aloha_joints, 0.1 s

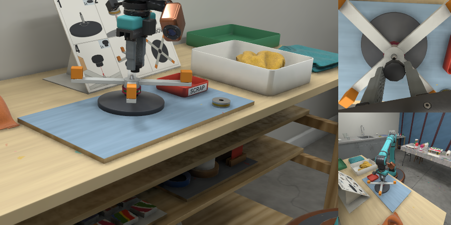R joints 0 4 100 0 77 -161, 691 5 123, 0 0 -100, -32 -95 0, 34. Camera 456 1260 466, 11 -93 -34, -99 -13 5
[-0.007, 0.063, 1.738, 0.001, 1.339, -2.806, 0.31]

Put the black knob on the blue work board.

[-0.054, -0.010, 1.852, 0.001, 1.299, -2.524, 0.20]
